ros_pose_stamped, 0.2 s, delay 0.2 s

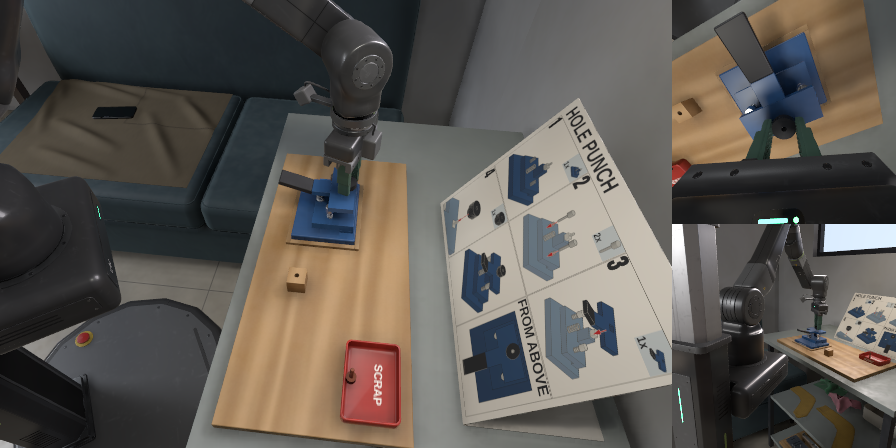R 582 -124 871, 0 0 -100, 81 59 0, 29. Camera 312 -538 1346, 33 55 -77, 87 -48 3
pose: {position: {x: 0.5818, y: -0.1245, z: 0.8707}, orientation: {x: 0.452, y: 0.892, z: 0.001, w: 0.000}}
gripper: {position: 0.0288}

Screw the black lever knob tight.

pose: {position: {x: 0.5817, y: -0.1238, z: 0.8709}, orientation: {x: 0.791, y: 0.612, z: 0.008, w: 0.001}}
gripper: {position: 0.0171}
